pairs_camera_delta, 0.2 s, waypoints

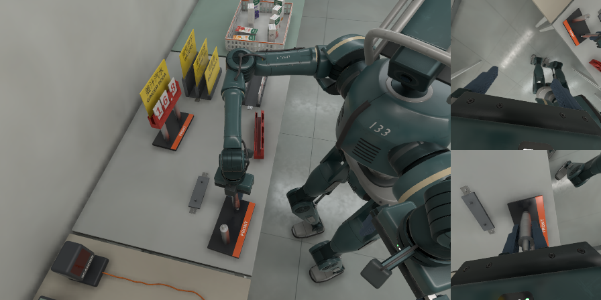R 33 144 965, 7 56 83, 94 23 -23, 24. L 259 186 477, 7 57 82, -26 -78 57, 110. Base. Camera 1822, -7 -57 -82

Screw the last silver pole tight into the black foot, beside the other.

R: position x=+3 y=+3 z=+0 rotation rx=-0.1 ry=+0.2 rz=+0.2 grip=-7 | L: position x=+0 y=+0 z=+0 | base forward=+0 left=+0 turn_left=+0.0
